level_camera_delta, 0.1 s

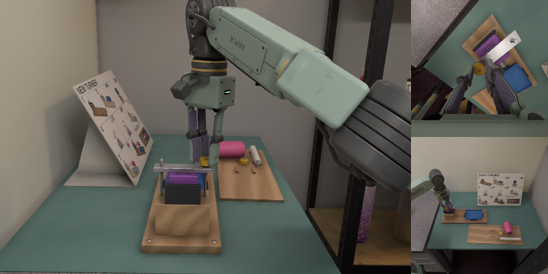R 8 222 672, 0 100 0, -76 0 65, 23. Base. Camera 392, 1 27 96, 100 -3 0

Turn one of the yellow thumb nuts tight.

R500500500500558500488 B500500500
